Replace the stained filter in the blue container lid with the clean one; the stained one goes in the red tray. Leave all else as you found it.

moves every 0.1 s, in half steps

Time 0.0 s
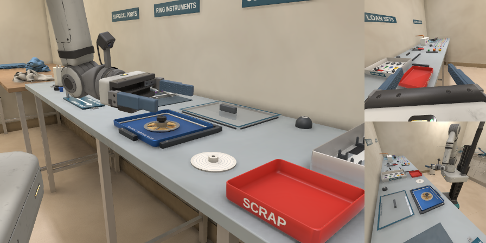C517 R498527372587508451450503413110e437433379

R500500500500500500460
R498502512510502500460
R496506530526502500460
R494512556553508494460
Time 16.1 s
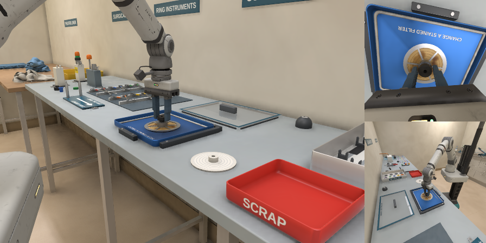C517 R484567473500600500427500568037e450459402

R500500500498614499500
R498498499500614500500
R498500499500612500500
R500500500500612500500
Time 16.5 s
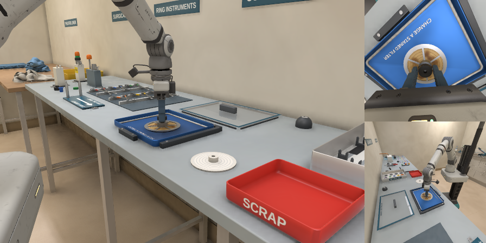C517 R484567473500600500500500600037e450459402

R500500500497614500500
R500498500497614500500
R500500500498614499500
R500500500500614500500
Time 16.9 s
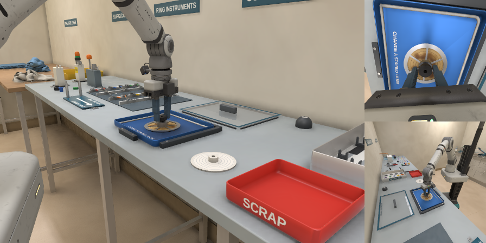C517 R484567473500600500573500568037e450459402

R500500500500614500500
R500498500498606499500
R500498500498568499500
R500500500500526500500
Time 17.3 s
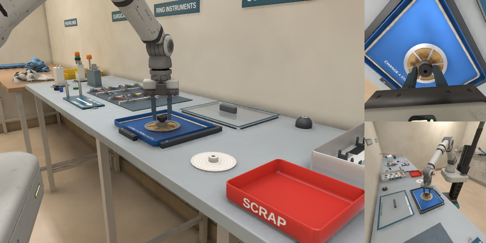C517 R484567474501600500600499505037e450459402

hold
R500500500500500500463
hold
hold
hold
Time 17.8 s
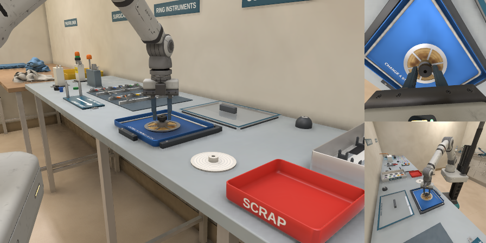C517 R484567474501600500600499503036e450459402

hold
hold
hold
hold
R498500499500454500500
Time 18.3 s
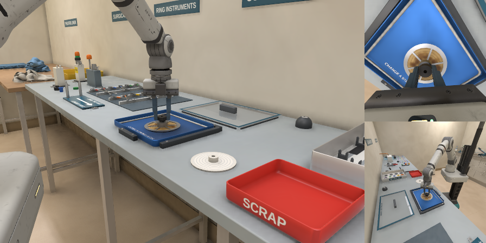C517 R484567474501600500600499503030e450459402

R498500499502408501500
R498498499502388501500
R498498499502388501500
R500500500502386501500
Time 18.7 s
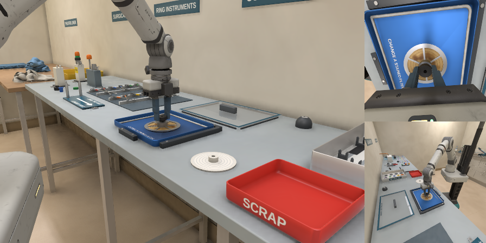C517 R484567474501600500573500568030e450459402

R500500500502386501500
R500500500502386501500
R500500500502386501500
R500500500503386502500
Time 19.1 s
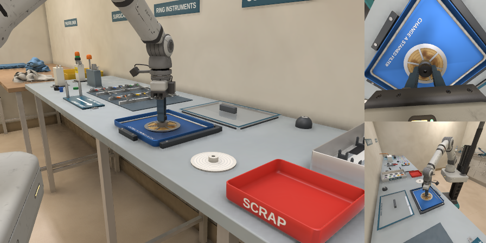C517 R484567473501600500500500600030e450459403

R500500500503386502500
R500500500503386502500
R500498500503386502500
R500498500503386502500
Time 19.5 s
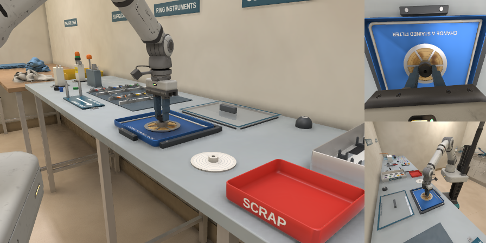C517 R484567473501600499426501568030e450459403

R500498500503386502500
R500498500503386502500
R500498500502386504500
R500498500502386504500
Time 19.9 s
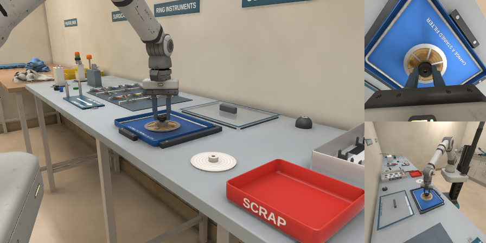C517 R484567473501600500400501492030e450459402

R500500500502386504500
R500500500500386503500
R498500499502386501500
R498500499502386501500
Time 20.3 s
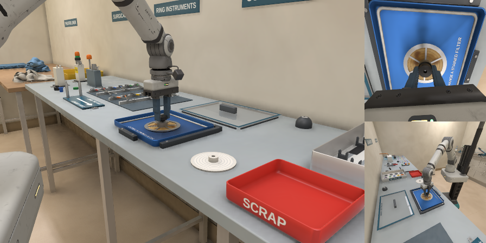C517 R484567473500600500438500422030e450459402

R498500499500386500500
R498498499502386501500
R498498499502386501500
R500498500502386501500
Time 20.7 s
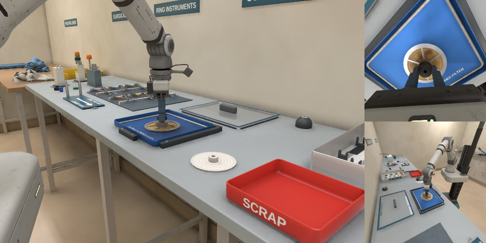C517 R484567473500600499515499401030e450459402

R500498500502394501510
R500500500502432501507
R500500500502474501500
hold
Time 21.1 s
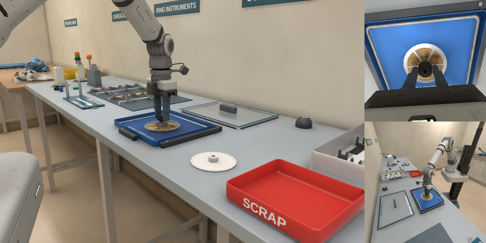C517 R484567473500600499561499421037e450459402

R500498500502508501500
R500498500500546500500
R500500500498588499500
R497500500498608499500
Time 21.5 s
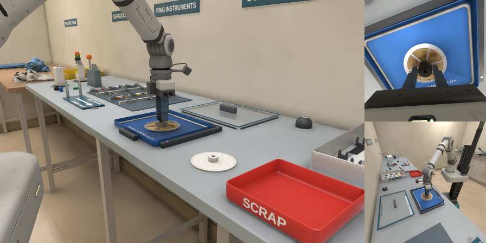C517 R484567473500600500534500406037e450459402

R498500499500612500500
R500498500500614500500
R500500500497614500500
R500500500497614500500
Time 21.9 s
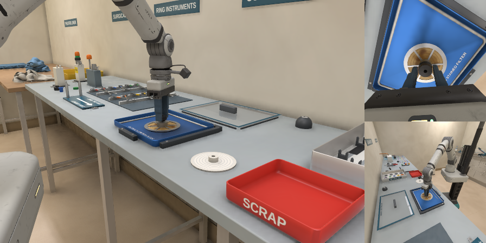C517 R484567473500600500454500411037e450459402

R500500500497614500500
R500498500500614500500
R500500500500614500500
R500500500498614499500
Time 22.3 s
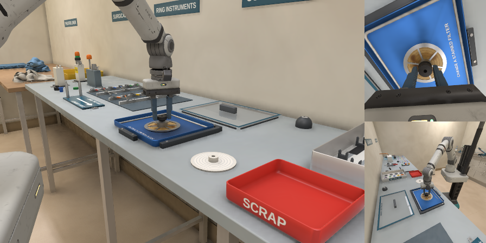C517 R484567474500600500404500473037e450459402

R500500500497614500500
R500500500499612502500
R500500500499614502500
R500498500498614499500
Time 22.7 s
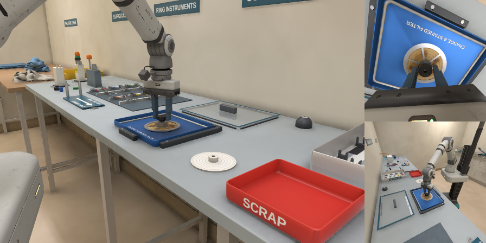C517 R484567473499600500415499552037e450459402

R500500500498614499500
R498500499498614499500
R498500499499614502500
R500498500499612502500
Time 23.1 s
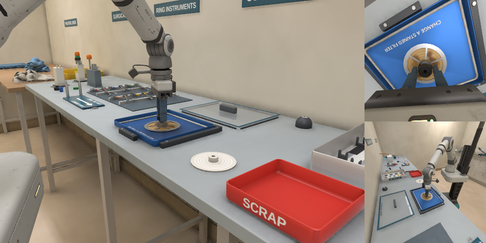C517 R484567473500600500480500598037e450459402

R500498500498612499500
R500500500498614499500
R500500500500614500500
R501500498500614500500
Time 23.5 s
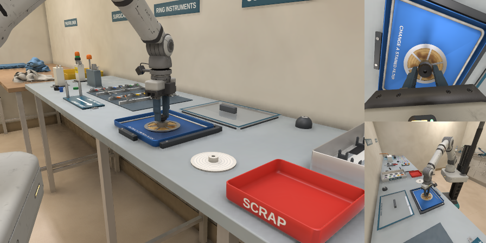C517 R484567474500600500558500582037e450459402

R500500500497614500500
R499500502497614500500
R500500500498606499500
R501498498500568500500
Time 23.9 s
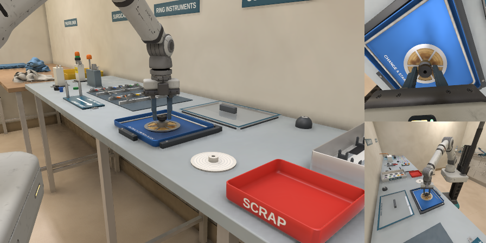C517 R484567474500600500599500515037e450459402

R498498499500526500500
hold
R500500500500500500463
hold
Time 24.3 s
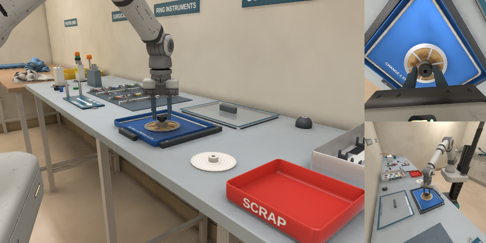C517 R484567473500600500600500503037e450459402

hold
hold
hold
hold
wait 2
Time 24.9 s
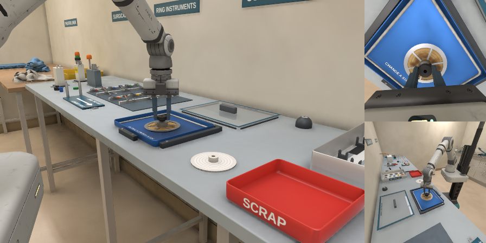C517 R484567473500600500600500503031e450459402

R500500500501454498500
R500500500503408500500
R500500500503388500500
R500500500503386500500
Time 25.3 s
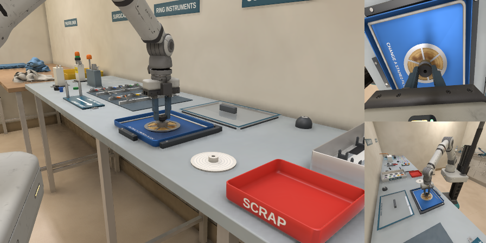C517 R484567473500600500580500561031e450459402

R500500500503386500500
R500500500503386500500
R500500500503386500500
R500500500503386500500
